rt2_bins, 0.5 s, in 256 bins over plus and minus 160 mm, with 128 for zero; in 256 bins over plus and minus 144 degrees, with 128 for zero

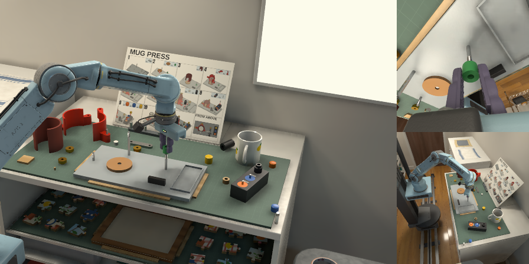R 529 -407 967, 0 1 -100, -51 -86 -1, 20. Base. Camera -824 -861 1762, 86 22 -46, 27 -96 5

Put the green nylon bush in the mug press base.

0 128 128 122 127 128 128 255 128 128 128
